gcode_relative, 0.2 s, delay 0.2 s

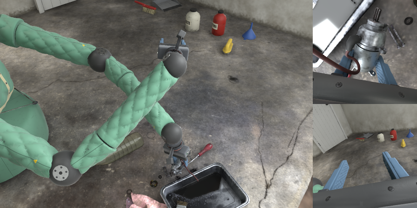R 924 44 570, 3 99 -13, 99 -4 -9, 72. L 959 -179 71, 21 1 -98, -83 54 -17, 45. Camera 865 -909 1093, -1 75 -67, 100 -1 -2

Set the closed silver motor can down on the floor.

T1 G91 G1 X0.0 Y-0.1 Z0.0
T2 G91 G1 X0.3 Y-1.5 Z-11.6 A0.0 B0.0 C0.0 S35.2
